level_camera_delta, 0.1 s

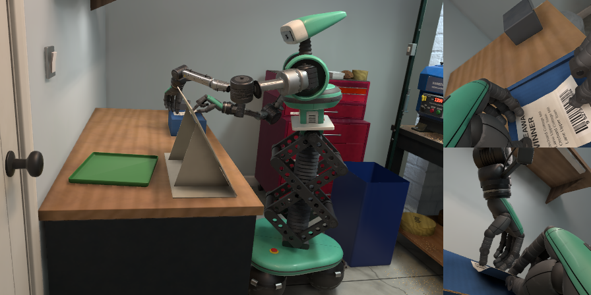R -103 360 1840, -86 51 -10, -52 -85 13, 0, tips 15 37 124, 17 49 125, 7 44 66, -10 42 59, -22 41 54. L -194 369 1824, 0 100 0, 35 0 -94, 30, tips 15 -24 124, 21 -69 126, 4 -69 125, -12 -70 122, -28 -72 109. Base. Camera 1303, 2 28 96, 100 -8 0

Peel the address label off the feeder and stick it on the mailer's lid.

R497500500502500483500t500505499i501495498m500500501r500500501l500500500 L503509501500500499499t500500500i500501500m500500500l500500500
